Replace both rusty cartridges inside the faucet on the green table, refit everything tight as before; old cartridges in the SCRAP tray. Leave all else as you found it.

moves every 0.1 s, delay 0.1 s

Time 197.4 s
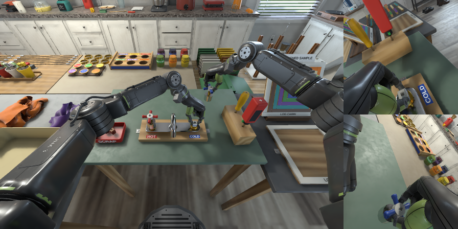C548 R545599384500600500428500570010t515529624i515564625m507545563r490543556l478542551e598557302 L525621347502597476400501498004t516466624i516439625m507455563r490457556l478458551e442574313 E500548

hold
hold
Lt505471487i505529486
L498506499t506463481i507537480
L498509498t506462480i507537479
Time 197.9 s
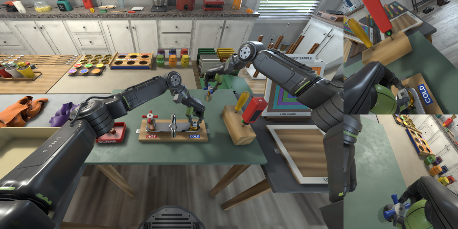C548 R545599384500600500428500570010t515529624i515564625m507545562r490543556l478542551e598557302 L525621347502597476400501498004t516466624i516439625m507455563r490457556l478458551e442574313 E500548

L498510498
L498511498i508538478
L498512498
L498513497t504462479
L498514497
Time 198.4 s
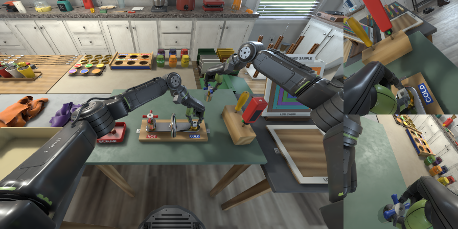C548 R545599384500600500428500570010t515529624i515564625m507545562r490543556l478542551e598557302 L526622347502597476400502498003t517466624i516440625m507455563r490457556l478458551e443575314 E500548

L498515497
hold
L498515497
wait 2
L500499500500500500500
hold
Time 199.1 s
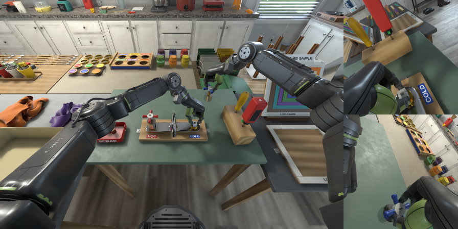C548 R545599384500600500428500570010t515529624i515564625m507545563r490543556l478542551e598558303 L526622348503597476400502498004t517466624i516440625m507455563r490457556l478458551e443575314 E500548

hold
hold
hold
L499499498
hold
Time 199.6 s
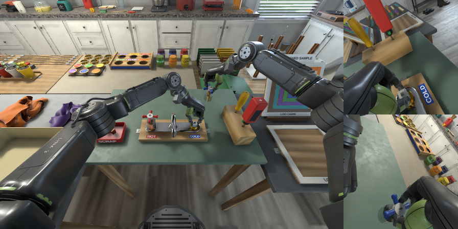C548 R545599384500600500428500570010t515529624i515564625m507545562r490543556l478542551e598557302 L526622347503597476400502498004t517466624i516440625m507455563r490457556l478458551e443575313 E500548

L499499499
hold
hold
hold
hold
hold
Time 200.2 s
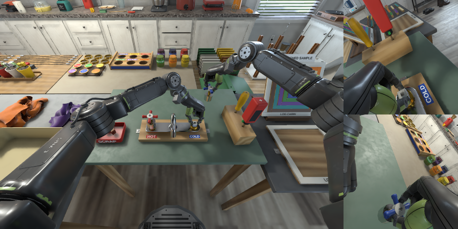C548 R545599384500600500428500570010t515529624i515564625m507545563r490543556l478542551e598557301 L526621347503597476400502498004t517466624i516440625m507455563r490457556l478458551e442575313 E500548

L499501498t502471487i505527487
L498508498500500501500t500491498i501509498
L497515497t500501500i500499500
L497516497t500503500i500497500
Lt500507500i500495500m500500501
Lt499517501i500485500m500500502r500502504l500501501
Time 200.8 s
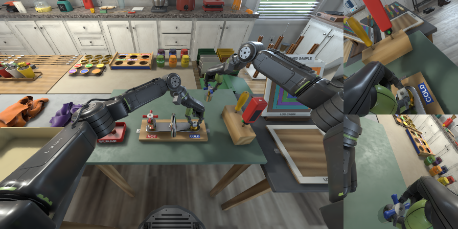C548 R545599384500600500428500570010t515529624i515564625m507545563r490543556l478542551e598557302 L526622348503597476400502498006t517467623i516438625m507455563r490457556l478458551e443576314 E500548

Lt498520501i499482500m500501507r500501504l501502505
Lt497522502i499480501m500500507r500502507l500501504
Lt496523502i499497500m500500506l500501503
Lt496524503i500503501m500501505r500501505l501502503
Lt499501501m500501504r500500502l501502503
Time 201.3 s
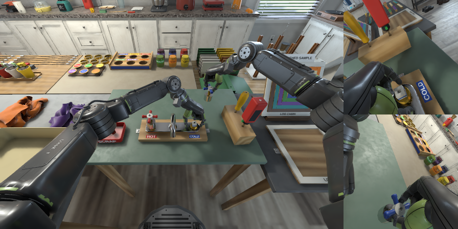C548 R545599384500600500428500570010t515529624i515564625m507545563r490543556l478542551e597557302 L525625347502597476400501498033t515486624i515421625m507455570r490460563l478460555e442577312 E500548

L498501498500500500500t499497501i500503500r500500502
L498499498t499495501
L499490498t499494500l500499501
L499478498500499499500t500494500
L497465498499494497500l500499501
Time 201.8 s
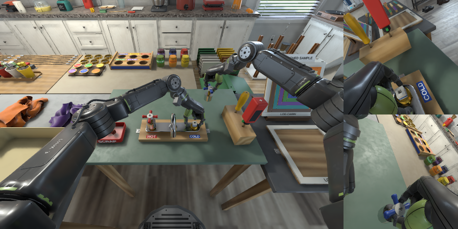C548 R545599384500600500428500570010t515529624i515564625m507545562r490543556l478542551e598557301 L525623346501597476400501498028t514484625i515425625m507456574r490460566l479462558e442576312 E500548

R497497495 L491457498498487496500t501499500
R491496486 L481452497497479494500e458484499
R486495476 L472450496495473491500e445485493
R482495469 L462455494494469490500e438487485
R480496464 L455461492494465489500
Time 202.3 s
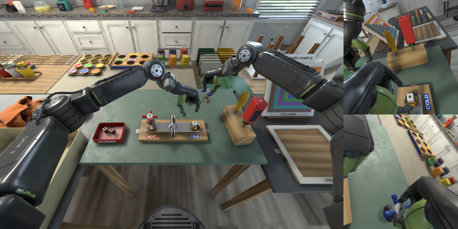C548 R541598377500600500428500570010t515529624i515564625m507545562r490543556l478542551e601557299 L516599345522594474408511462026t515482625i515425625m507456574r490460566l479461559e423568312 E500548

R479496463500501500500 L452471490493464489500
R479496464 L450480490493464489500
R479498464 L450488490493464489500
R480500464 L450495490493464488500
R482504467500500499500 L450504489493463488500
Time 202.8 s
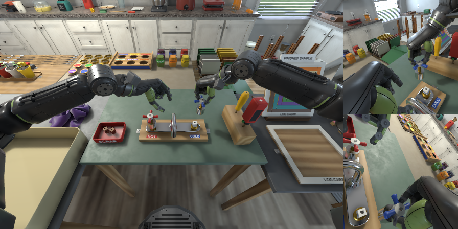C548 R530597357500600501429500571010t515529624i515564625m507545562r490543556l478542551e607556294 L491587342554584491458518411026t515482625i515425625m507456574r490460566l479461559e389564294 E500548

R485507472e501498499 L452512489493463489500
R491511483 L454522490493464489500
R497513494 L459533491493465490500
R500515498 L467543493494468491500
R501514499 L477547495495474492500
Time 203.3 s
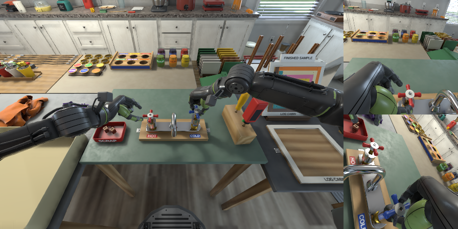C548 R525603348501600501429500571010t515529624i515564625m507545562r490543556l478542551e608556294 L466597339566571524526508404026t515482625i515425625m507456574r490460566l479461559e373570270 E500548

R501507500 L487542496497482495500
L495531497498489498500
R501498499500500500500 L499516498499494499500
L500505499e502501502
hold
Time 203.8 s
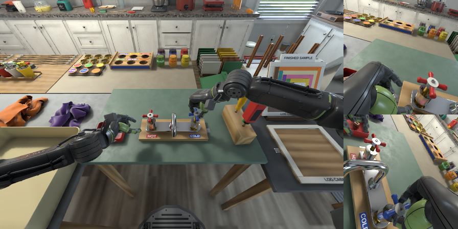C548 R525606348501600500429500571010t515529624i515564625m507545562r490543556l478542551e608558294 L461613338564568537550500413026t515482625i515425625m507456574r490460566l479461559e374580265 E500548

hold
R500499499
hold
L501498499
L502498499
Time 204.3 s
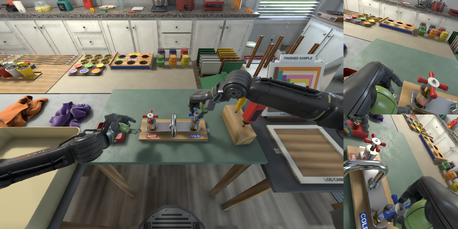C548 R525606348501600500429500571010t515529624i515564625m507545562r490543556l478542551e608559294 L461614338564568537550500413026t515482625i515425625m507456574r490460566l479461559e374580265 E500548

hold
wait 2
R500499499
R501501498501501501500
R501503498
R501503498
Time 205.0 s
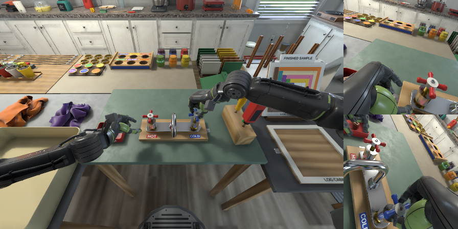C548 R525607348500600501430500571010t515529624i515564625m507545562r490543556l478542551e609559293 L461614338564568537550500413026t515482625i515425625m507456574r490460566l479461559e374580265 E500548

R500502499
R500502499
R500503499
R501503499
R501502499
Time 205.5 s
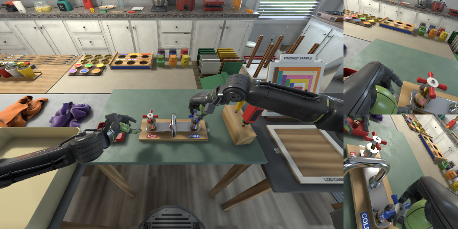C548 R525609348500600501430499571010t515529624i515564625m507545562r490543556l478542551e609560293 L461614338564568537550500413026t515482625i515425625m507456574r490460566l479461559e374580265 E500548

R501503499
hold
hold
R500499499500500500500
hold
hold
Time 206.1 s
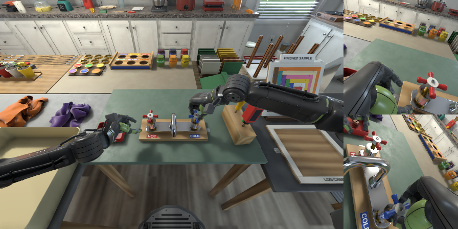C548 R525609348500600502430499571010t515529624i515564625m507545562r490543556l478542551e609560293 L461614338564568537550500413026t515482625i515425625m507456574r490460566l479461559e374580266 E500548

hold
R500498499
hold
hold
hold
R501501499t501516495i503485495 L510507500500493500500
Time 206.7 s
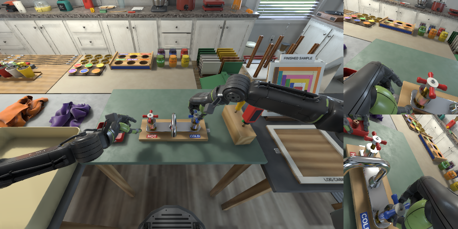C548 R525609348500600501430499571010t515529624i515564625m507545562r490543556l478542551e609560293 L461614338564568537550500413026t515482625i515425625m507456574r490460566l479461559e374580265 E500548

R501503499t500507498i501493498 L519515502500485499500
R501503499499500500500t500499500i500501500 L526516506501481499500
R501503499t500497500i499503500 L527514509501479500500
Rt500496500i500504500 L525510512500479500500e553535529
R501499499t501491500i500509500m500499504r500499502l500499501 L520505512500482500500e547523525
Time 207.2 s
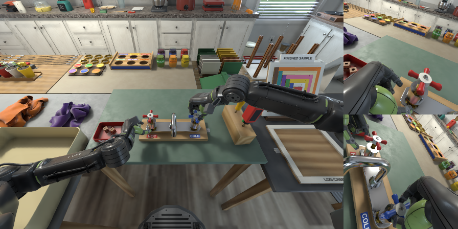C548 R525610348500600501430499571013t514527624i515566625m507545563r490543556l478542551e609561293 L471620342552567553571500430026t515482625i515425625m507456574r490460566l479461559e391598276 E500548

R500488498i500509500m500498507r500498506l500499503 L511501507500489501500
R500478498500502501500i500506500m500499509r500498504l500499503 L503499501
R502479498500510507500r500497504l501498506
R507487496498518514500m500501505r500498504l500499504
R513491493497526519500l500500503
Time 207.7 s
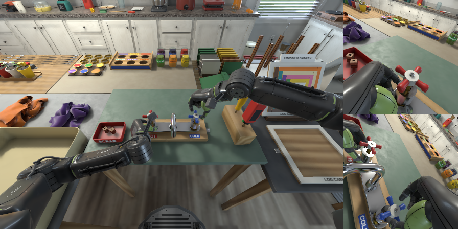C548 R525603348495600501435496576025t515519624i515575625m507543571r490541561l478540555e610559291 L475622345542567561582500443027t515482625i515424625m507456574r490460566l479461559e404605283 E500548

R518493491497531522500l500500502
R519496490497532523500r500500502
R519500490496532524500
R518505489496533524500r500501501l501500501
R517511489496533524500r500501501
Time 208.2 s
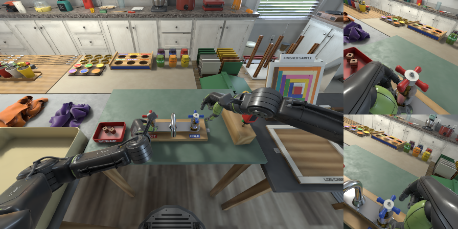C548 R533601344457590509489485598026t515518624i515575625m507544574r490539565l478539559e622564275 L475622345542567561582500443027t515482625i515424625m507456574r490460566l479461559e404605283 E500548

R515520489497532523500
R513529491497529521500e503517483
R504531498497518516500 Li501502500
R494529506498505509500
R485524512500494503500
